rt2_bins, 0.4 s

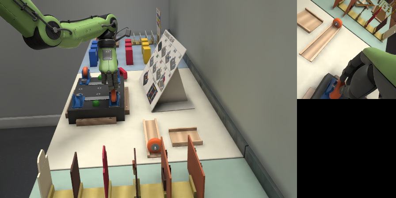R 501 -335 140, 22 13 -97, -85 -46 -26, 7, tips 15 36 124, 24 58 125, 6 58 125, -10 40 66. Base. Camera -482 -920 566, 84 38 -39, 40 -92 -3

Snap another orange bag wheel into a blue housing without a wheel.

0 127 129 119 128 129 128 233 128 128 128 128 128 128 128 128 128 128 128 128 128 128 128
